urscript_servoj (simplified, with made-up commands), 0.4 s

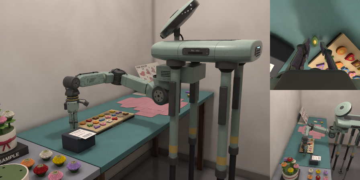R joints 10 101 -86 99 101 -92 52, 616 332 850, 0 0 -100, 62 -79 0, 34. Torso joints 588. Base. Camera -382 1212 1331, 54 -81 -22, -83 -55 -2
servoj([0.1794, 1.7571, -1.5015, 1.7346, 1.7670, -1.6042, 0.9015])
rq_move(183)
set_torso([0.588])
set_base([0.000, 0.000, 0.0000])

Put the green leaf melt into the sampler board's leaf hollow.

servoj([0.1800, 1.7337, -1.5212, 1.7444, 1.7409, -1.5868, 0.9068])
set_base([0.000, 0.000, -0.0001])
